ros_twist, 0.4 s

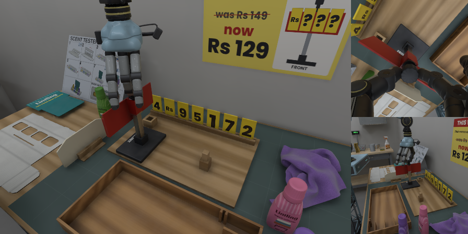R 562 -33 1088, -3 -2 -100, -68 -73 3, 25, tips 0 -25 176, 30 96 176, 0 23 178, -30 98 175. Camera 262 -505 1349, 58 58 -57, 68 -73 -5

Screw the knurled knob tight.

twist: {linear: {x: 0.001, y: -0.003, z: 0.000}, angular: {x: 0.00, y: 0.01, z: -1.64}}
gripper: {position: 0.010}
thumb: {thumb_x: 0.000, thumb_y: 0.000, thumb_z: 0.000}
index: {index_x: 0.000, index_y: 0.000, index_z: 0.000}
middle: {middle_x: 0.000, middle_y: 0.000, middle_z: 0.000}
ring: {ring_x: 0.000, ring_y: 0.000, ring_z: 0.000}
